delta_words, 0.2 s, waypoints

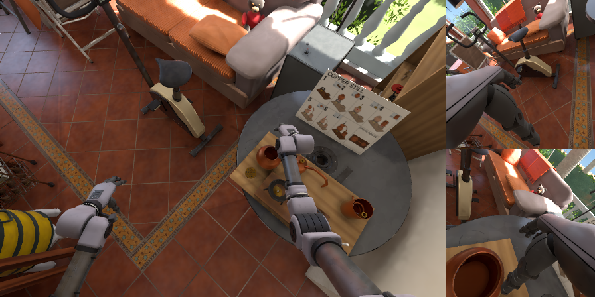R 277 862 381, 0 100 0, -6 0 100, 96, tips 15 -12 123, 26 105 124, 5 106 125, -16 106 122, -40 102 103. L -420 792 102, 0 100 0, 5 0 -100, 96, tips 15 12 123, 26 -105 124, 5 -106 125, -16 -106 122, -40 -102 103. Base. Camera 1777, 0 93 36, 100 0 0

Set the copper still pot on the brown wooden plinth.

R right 0t500500500 L right 0 B500500500
